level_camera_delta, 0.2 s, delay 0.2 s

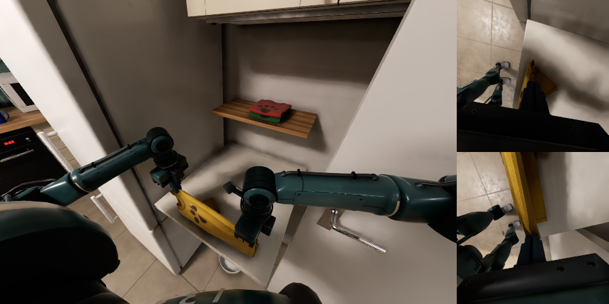R 64 435 209, 3 100 4, 54 -5 84, 3. L -186 435 375, 3 100 3, 53 -4 84, 3. Base. Head 22 36. Camera 1443, 0 59 81, 100 0 0

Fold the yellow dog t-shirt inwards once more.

R500502500499500501498 L500502500499500500497 B500500500
